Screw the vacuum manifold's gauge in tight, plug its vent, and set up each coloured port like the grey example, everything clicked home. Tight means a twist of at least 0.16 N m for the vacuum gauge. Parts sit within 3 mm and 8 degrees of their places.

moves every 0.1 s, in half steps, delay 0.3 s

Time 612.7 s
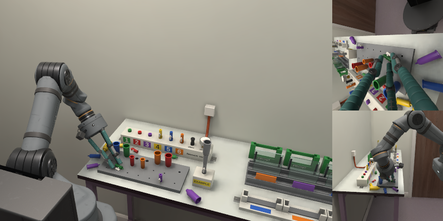C530 R457695489555574463421534450024e416599474

hold
hold
hold
hold
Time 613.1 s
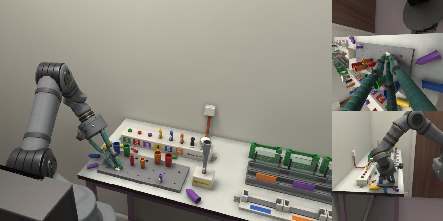C530 R457695489555575463421534449016e416599474

hold
R500494498
R500486498500500502500
R500468500501498506500
R502452504501498514500
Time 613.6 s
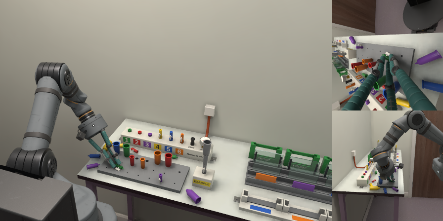C530 R457695489555575463421534450015e416598474

R505434514503494532500
R510426527504490548500
R514434545509488559500
R515452559511488563500
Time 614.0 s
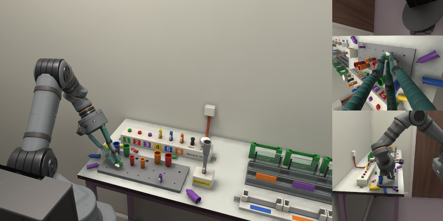C530 R457687489550579464419528448015e420589468

R516468567514486565500
R518480571518484565500
R518488571520484565500
R518494571523484564500e613538537
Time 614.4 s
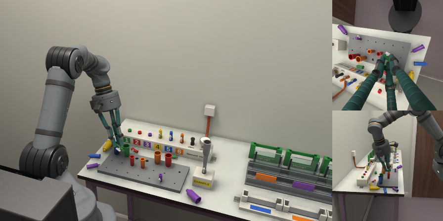C530 R460674499515595473419496441015e438582466

R518500573525484564500
R518502573527486562500
R521504579529486562500
R521506585531488560500
